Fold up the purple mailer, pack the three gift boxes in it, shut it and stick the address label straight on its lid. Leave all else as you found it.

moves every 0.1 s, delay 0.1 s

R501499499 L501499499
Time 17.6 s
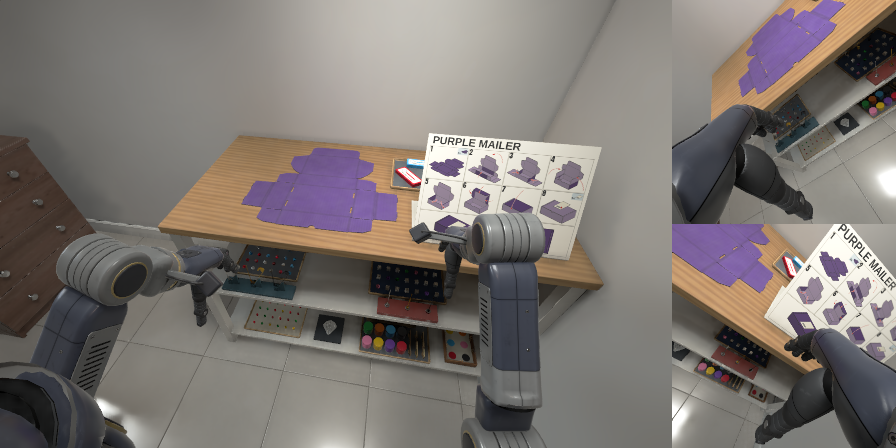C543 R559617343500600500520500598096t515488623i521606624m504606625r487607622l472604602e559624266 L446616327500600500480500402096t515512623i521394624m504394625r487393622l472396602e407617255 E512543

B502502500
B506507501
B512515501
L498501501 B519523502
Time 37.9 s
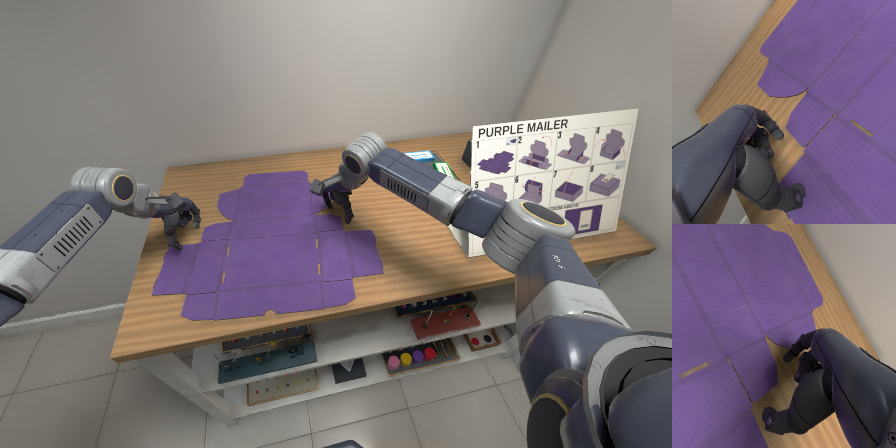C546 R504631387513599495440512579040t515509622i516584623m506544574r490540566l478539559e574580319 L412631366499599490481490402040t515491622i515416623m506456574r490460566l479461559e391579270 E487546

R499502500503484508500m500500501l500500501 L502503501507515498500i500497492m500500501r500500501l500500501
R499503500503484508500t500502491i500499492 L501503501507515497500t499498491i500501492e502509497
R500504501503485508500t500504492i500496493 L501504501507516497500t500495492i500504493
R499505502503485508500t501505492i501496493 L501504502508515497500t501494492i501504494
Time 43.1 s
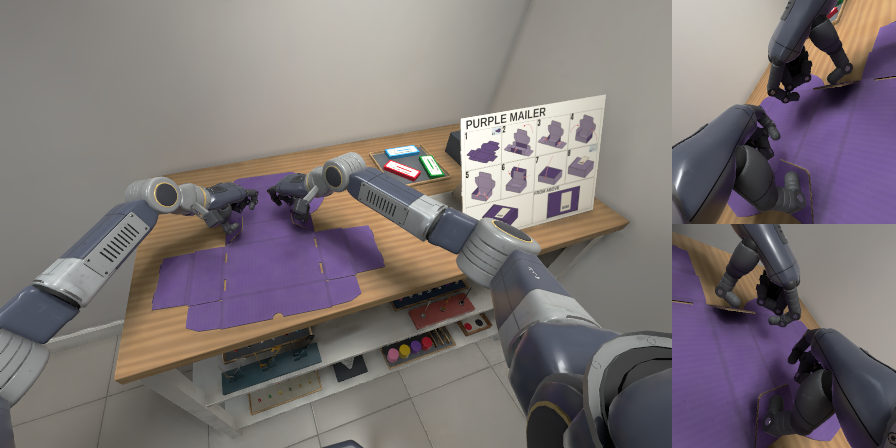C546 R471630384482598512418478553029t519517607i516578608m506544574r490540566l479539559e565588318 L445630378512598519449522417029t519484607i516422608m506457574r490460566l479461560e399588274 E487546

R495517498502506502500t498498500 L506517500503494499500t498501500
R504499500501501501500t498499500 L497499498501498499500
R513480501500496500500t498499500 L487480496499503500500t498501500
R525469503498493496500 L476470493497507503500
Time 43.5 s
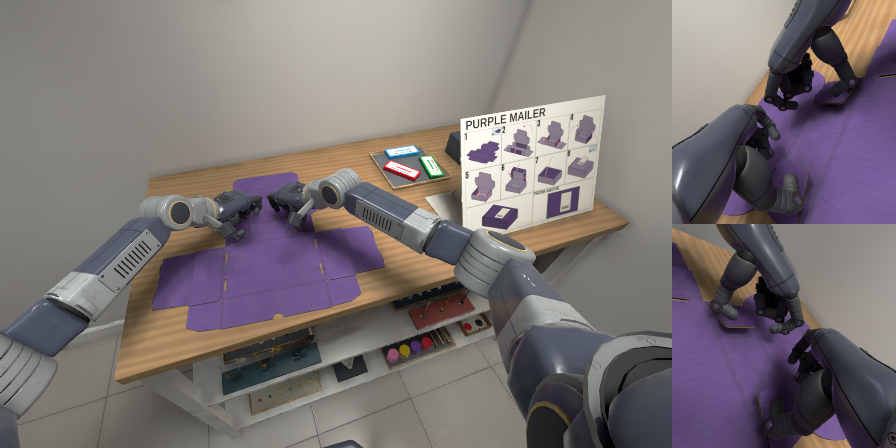C546 R470633384479597515421475556031t517515607i516578608m506544574r490540566l479539559e564592316 L446633378512597522454525415030t517484607i516422608m506457574r490460566l479461560e400592272 E487546

R534468503496491493500t499500500 L468467488494510504500
R539467498497491495500t500501500 L466467482495510503500t500499500
R541469491498492498500e528488496 L467469475497508502500e482484487
R544482483499494498500e533496489 L469482466498506501500e479493476
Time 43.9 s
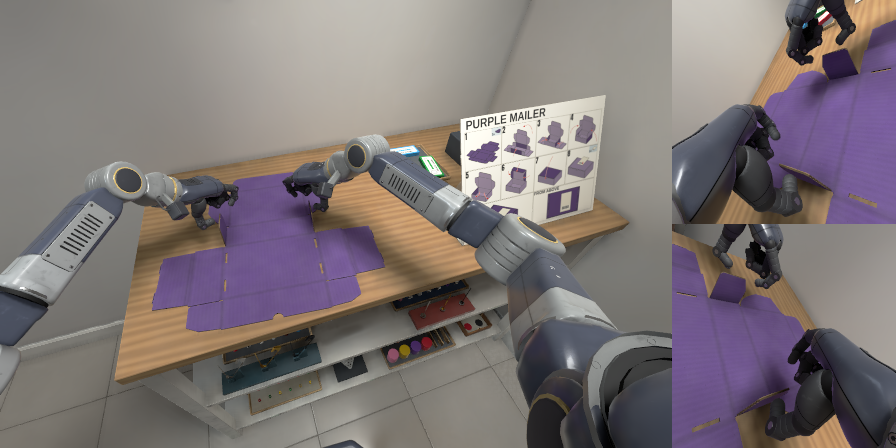C546 R485619384485598509414482547031t516515607i516578608m506544574r490540566l479539559e572585317 L433619372510598515442518421030t516484607i516422608m506457574r490460566l479461560e395585271 E487546

R546497476499495498500e535506482 L469497459498504501500
R547505473498495498500e534511477 L469506456498504501500
R546509474498496498500e531512474 L469509457498504501500
R545515477499497498500e527513473 L470514460498504501500
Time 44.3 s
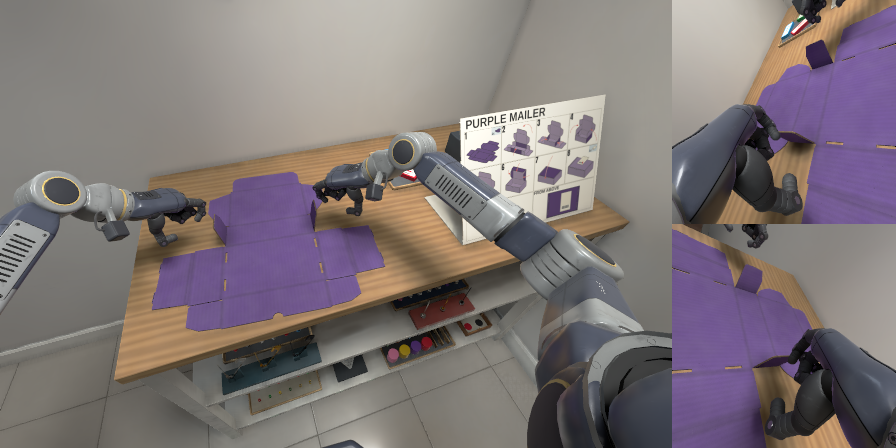C546 R505617374487599507410485541030t516516607i516578608m506544574r490540566l479539559e587586310 L419618355509599512436515424029t516484607i516422608m506457574r490460566l479461560e386585258 E487546

R543521481499497498500 L470521465498503502500
R535529490 L473528477498502501500
R526533499499499499500 L478533488
R518530503 L483530495
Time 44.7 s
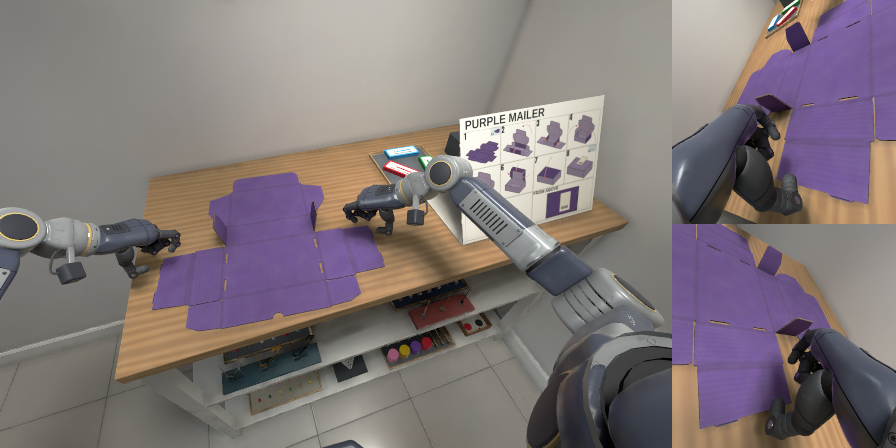C546 R521628369488599506408487538030t516516607i516578608m506544574r490540566l479539559e597594299 L406628343508599510433513427029t516484607i516422608m506457574r490460566l479461560e384591245 E487546

R512523502 L488523497
R507512500 L494511498
hold
hold
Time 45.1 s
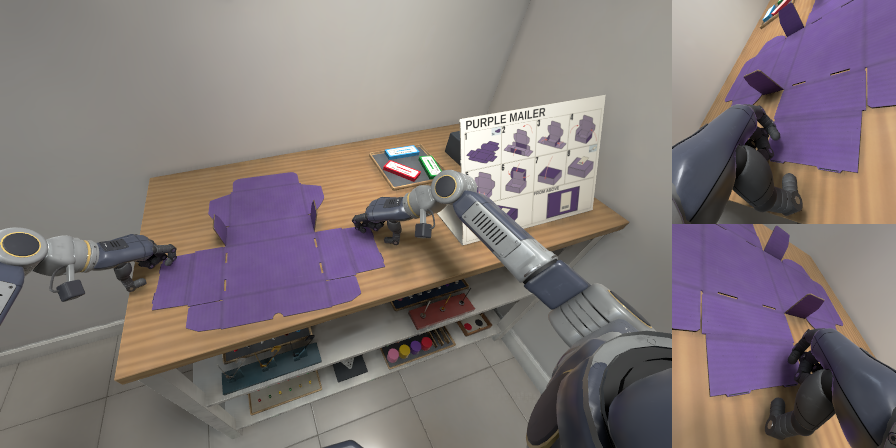C546 R526636369489599505408488538030t516516607i516578608m506544574r490540566l479539559e597598295 L402636341509599509433513427029t516484607i516422608m506457574r490460566l479461560e386595243 E487546

hold
R497505499e499498503 L504505500
R494510499 L507511501
R493509499 L508510501e502502502
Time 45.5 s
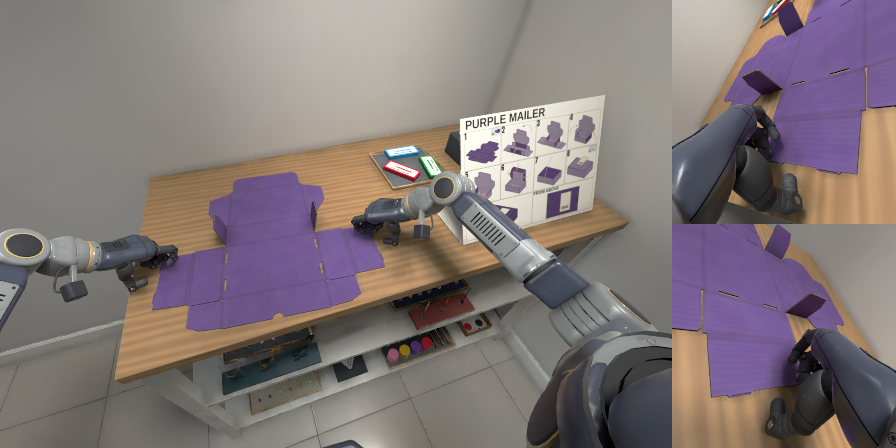C546 R525638369489599505408488538030t516516607i516578608m506544574r490540566l479539559e597598295 L403638342508599509433512427029t516484607i516422608m506457574r490460566l479461560e386596244 E487546

R494506498 L507506501
R493503497 L508502501
R492500497 L509500500
R493497498 L507496500
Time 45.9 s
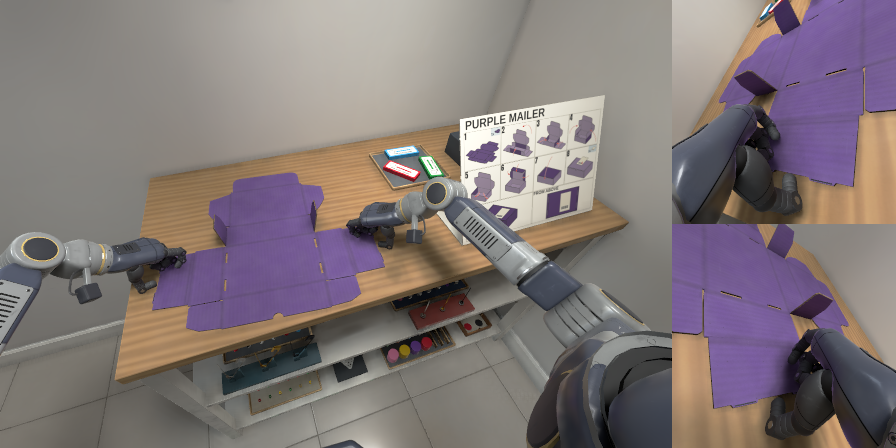C546 R522640369489599505408488538030t516516607i516578608m506544574r490540566l479539559e596599295 L406640343508599509433512427029t515484607i516422608m506457574r490460566l479461560e387597244 E487546

R495492498 L505492500t501500500
R495486498 L505486501
R494481497t502502499 L507481501t503499499
R490478496t503503498 L511478501
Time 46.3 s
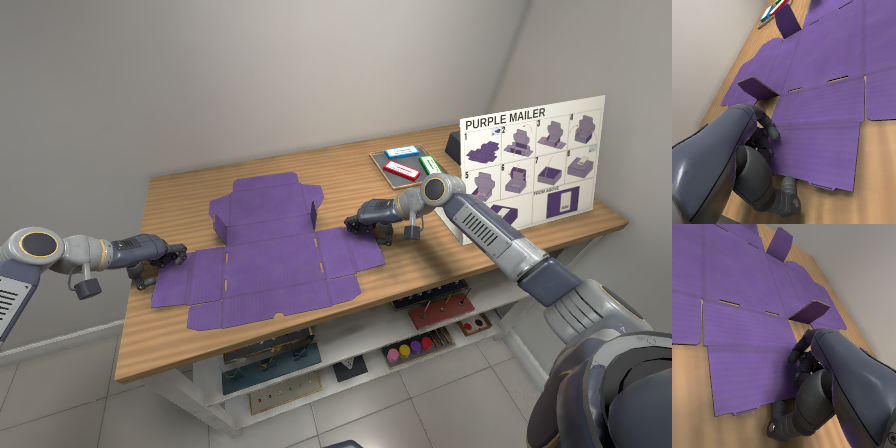C546 R521636369489599505408488538032t514514608i516578608m506544574r490540566l479539559e596598296 L407636343508599509433512427031t514486608i516422608m506457574r490460566l479461560e386596244 E487546

R485477495 L516477502t504498498e495489505
R479478494t504503498 L521478503t505497498
R476481493t504503498e495489513 L525481504
R473487492 L527487505t505498499
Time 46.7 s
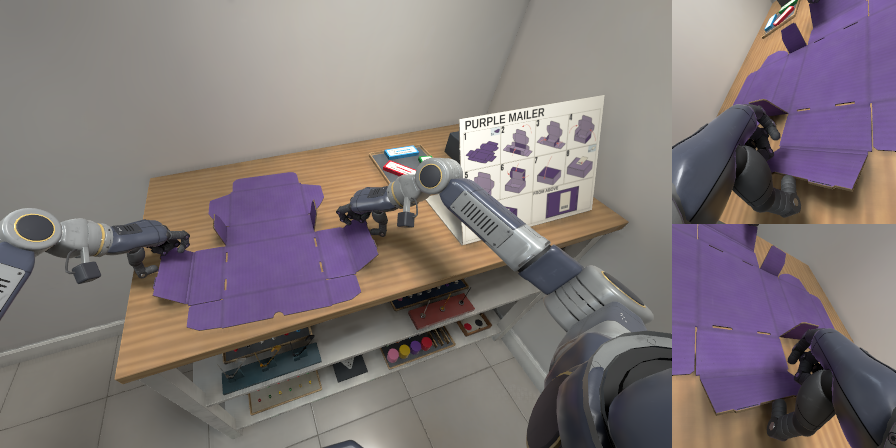C546 R515626368489599505408488538030t514516607i516578608m506544574r490540566l479539559e595594300 L412626344508599509433512427030t514484607i516422608m506457574r490460566l479461560e384591246 E487546

R477493493t504501499 L524493504
R497499497 L504499498
R519502497t502498500 L484502489500499500500
R530498485500503501500t499498501 L479498474501497500500t499502500
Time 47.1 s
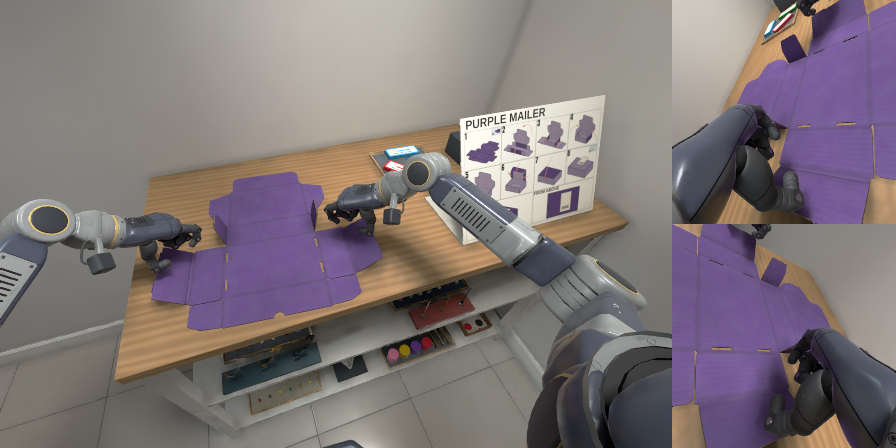C546 R511624366489599505408488538028t518518606i516578608m506544574r490540566l479539559e594592302 L417624344508599509433512427028t518482606i516422608m506457574r490460566l479461560e384590248 E487546

R529494469500504501500t498498501e525506469 L487495460501495500500t498502501e495506460
R517500456500505500500e522509465 L504500453500495500500e499510456
R503509452500504499500e513515466 L519509455499496500500t498501500e506516459
R490519461499503500500e503519475 L525519469499497500500e510519471
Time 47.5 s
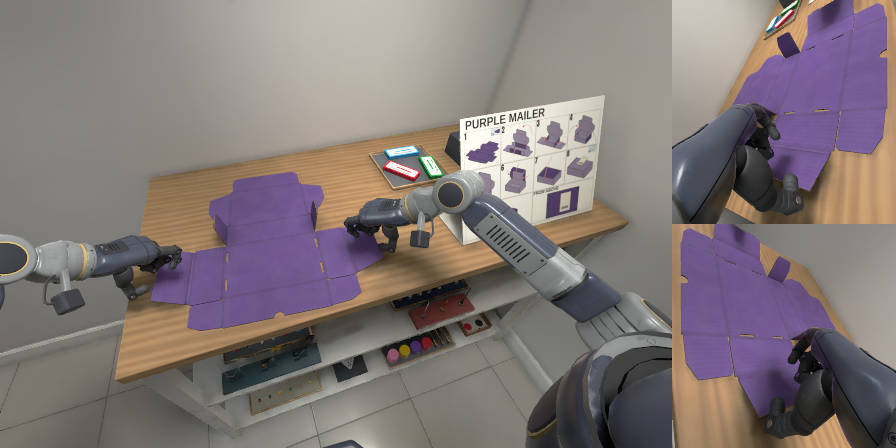C546 R520625352489599506411487543030t517516607i516578608m506544574r490540566l479539559e603596290 L415625328507599510438512422030t517484607i516422608m506457574r490460566l479461560e383594232 E487546

R484526473499502500500t499500500e496518484 L526525483e512518483
R484525485 L522525494e509514493
R487519492 L515519499500500499500
R492510496 L508510500
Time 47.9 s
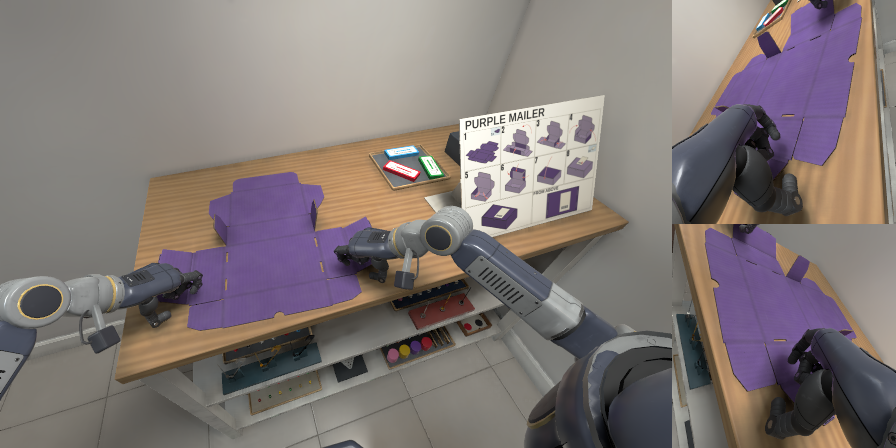C546 R514634342489599506412488545030t516516607i516578608m506544574r490540566l479539559e603603281 L425634321507599510440512421030t516484607i516422608m506457574r490460566l479461560e388602223 E487546

L503503499500500500500
hold
hold
R499506501 L503505500
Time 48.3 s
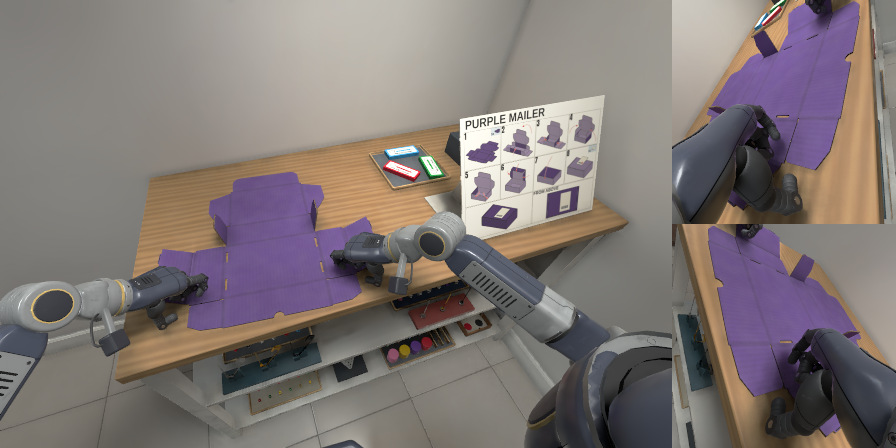C546 R513636341489599505412488545030t516516607i516578608m506544574r490540566l479539559e601605281 L426636321508599510440512421030t516484607i516422608m506457574r490460566l479461560e389603223 E487546

R497511501 L506510501500499500500
R495510499 L507510501
R494506498 L507506501
R493503498 L508503501
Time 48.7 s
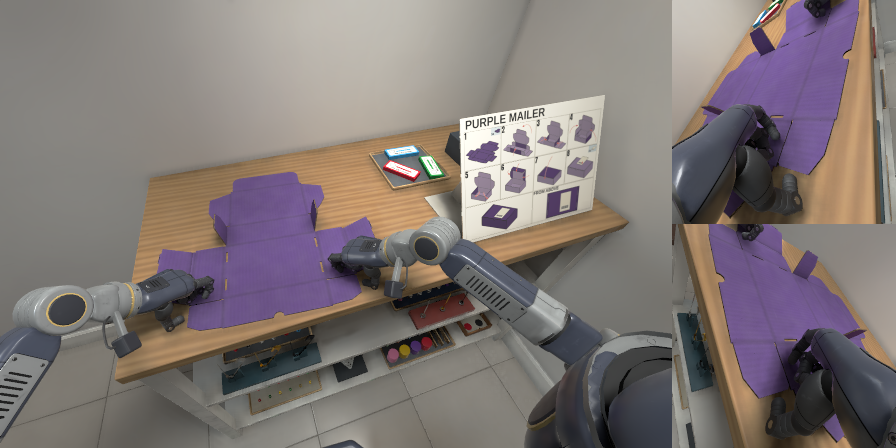C546 R511640341489599505412488545030t516516607i516578608m506544574r490540566l479539559e600606281 L428640322508599510441512420030t516484607i516422608m506457574r490460566l479461560e390605224 E487546

R492500497 L509500501
R494496498 L506496501t501500500
R495491498 L505491500
R495485497t504501499 L506485500t504498499
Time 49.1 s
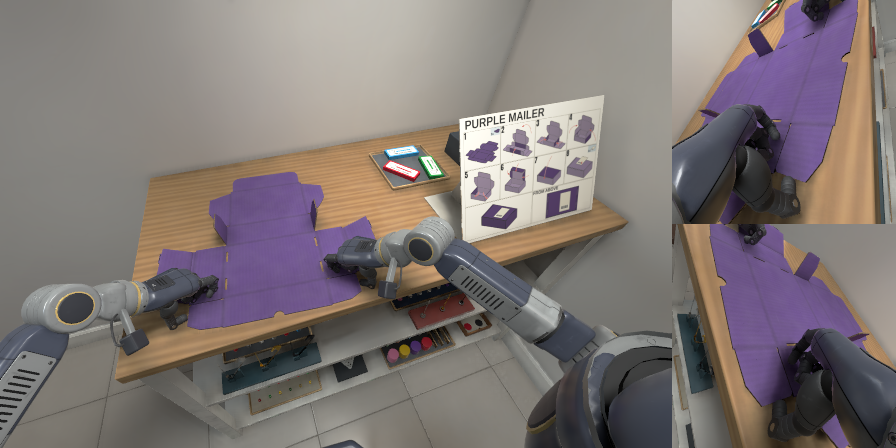C546 R509639341490599506412488545031t513515608i516578608m506544574r490540566l479539559e599607283 L430639323507599509441512420031t513486608i516422608m506457574r490460566l479461560e390605225 E487546

R493480496t504502499 L509480500
R488477495t505502499 L513477501t505497499
R483476494t506502498e495489520 L518476502e492489515
R476478492t507503498 L525478504t506497499
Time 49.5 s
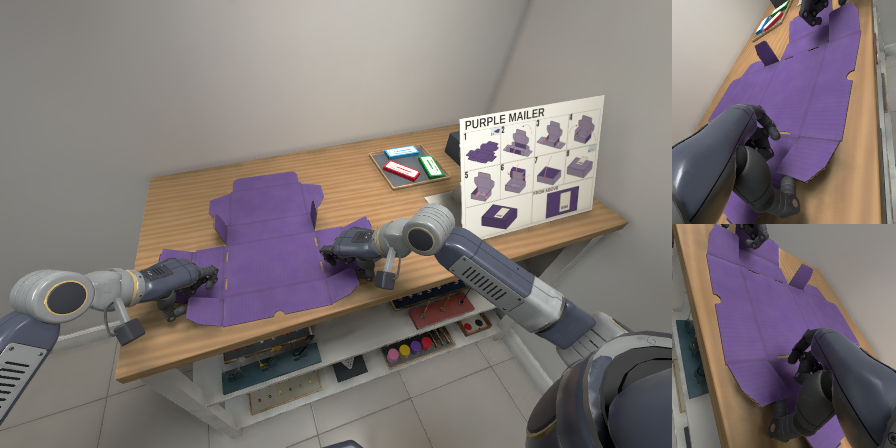C546 R506630341490599506412488545031t513515607i516578608m506544574r490540566l479539559e599604287 L433630324507599510441512421031t513485607i516422608m506457574r490460566l479461560e388603228 E487546

R470483491500500501500 L531483506t507497499
R466490490501500502500 L535491507502499498500
R465498490501502504500t505499500 L536498507503498497500
R467507490502505506500t504497500 L534507506505496497500t503502501
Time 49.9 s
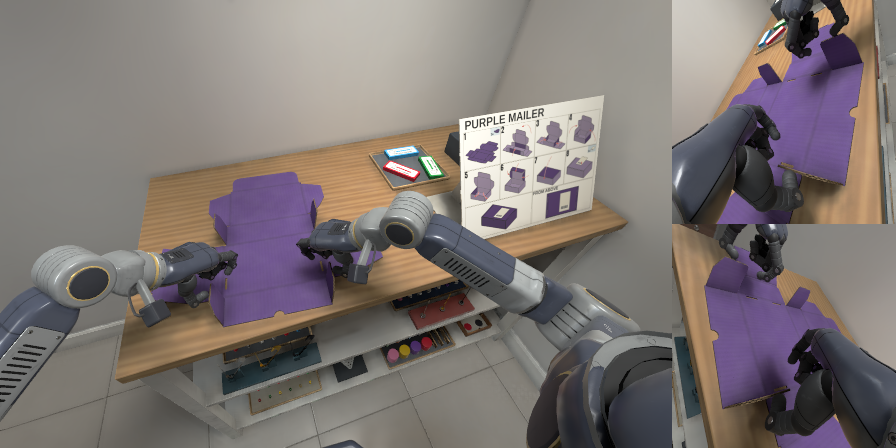C546 R494623338488599507412486545026t517520605i516578608m506544574r490540566l479539559e593601296 L445623327508599511441514420026t518480606i516422608m506457574r490460566l479461560e387599237 E487546

R471515491504506506500t502496501 L530515505506494496500t501503501
R477518493504507506500t500496501e485521489 L524518504506493496500t499503501e518523494
R483519495503507505500t498497500 L517520503505492497500t498503500e518521491
R489521497503507503500t498498500 L511521502504492498500t498502500
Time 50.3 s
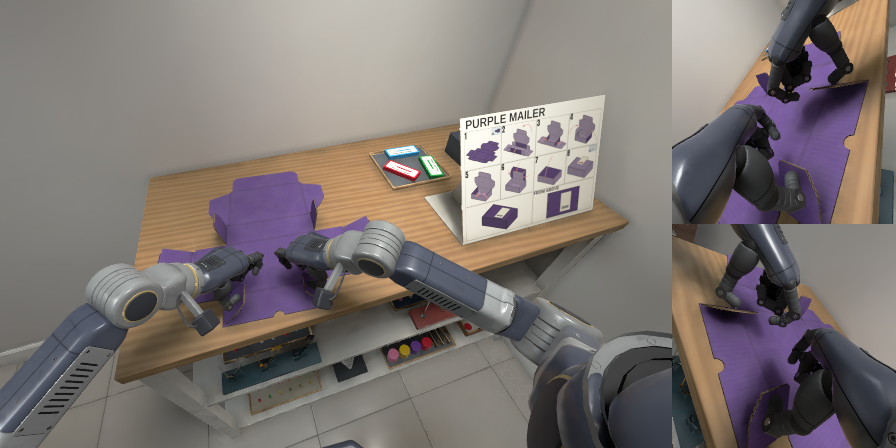C546 R482629335481597512418478552030t520516607i516578608m506544574r490540566l479539559e586608295 L457629329512597519449522417029t519483607i516422608m506457574r490460566l479461560e393607238 E487546

R495518499502506502500t497499500 L505517500503494499500t498502500
R503501500501502501500 L497499498501499500500t498501500
R511482501500497500500t498499500 L488480496499504500500t498501500
R521473504498493497500t498499500 L477471495496508503500
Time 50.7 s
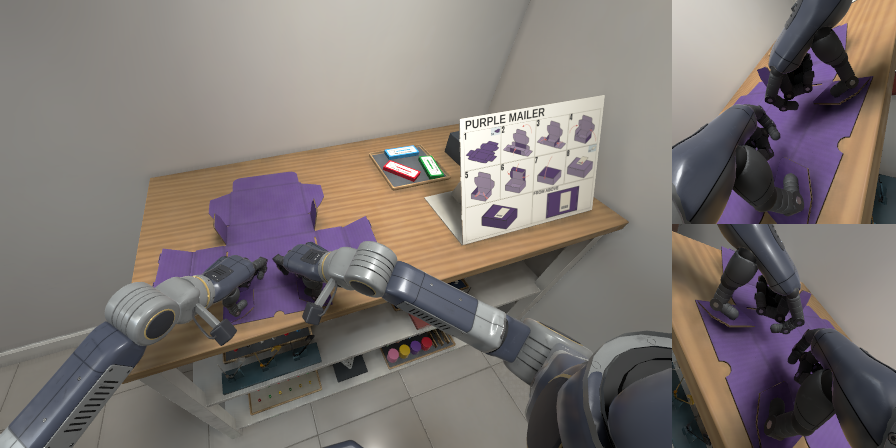C546 R481633335479597515421474556031t517515607i516578608m506544574r490540566l479539559e583614289 L458632330512597522454525415030t517485607i516422608m506457574r490460566l479461560e398613234 E487546

R528471506496490494500t499500500 L469468494493512505500t499500500
R528467507497486493500t500501500 L472465498492517506500
R524465506499482493500 L481464505492521508500t500499500
R517473497505479493500 L494474514491522511500
